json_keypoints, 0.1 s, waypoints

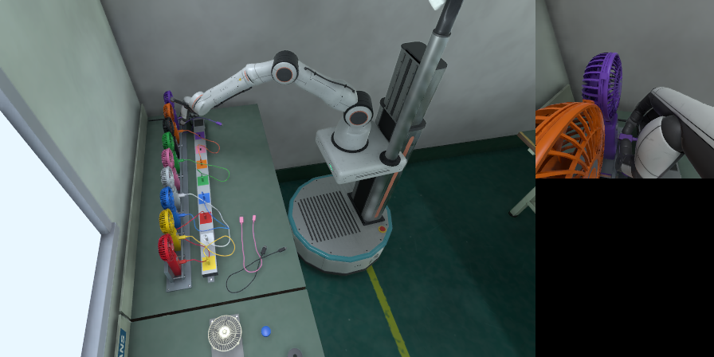R 811 -403 62, 51 -14 -85, -23 -97 2, 0, tips 22 53 153, 26 79 156, 9 64 88, -15 61 79, -31 60 72. Base. Camera 689 956 1137, -15 -62 -77, -97 25 -1
{"arm": {"points": [749.7, -386.4, 163.9, 813.2, -393.2, 61.8, 808.6, -412.6, 62.2], "thumb": [21.7, 53.1, 153.1], "index": [26.1, 79.3, 156.1], "middle": [8.9, 64.2, 88.4], "ring": [-14.5, 60.8, 79.1], "little": [-31.4, 59.5, 71.9]}, "base": [0.0, 0.0, 0.000]}

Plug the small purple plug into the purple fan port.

{"arm": {"points": [753.6, -386.3, 163.9, 817.2, -392.7, 61.8, 812.2, -413.1, 62.2], "thumb": [28.6, 75.0, 141.8], "index": [31.0, 57.3, 142.9], "middle": [8.9, 64.5, 88.9], "ring": [-14.7, 60.6, 79.5], "little": [-30.7, 59.5, 71.9]}, "base": [0.0, -0.5, 0.000]}
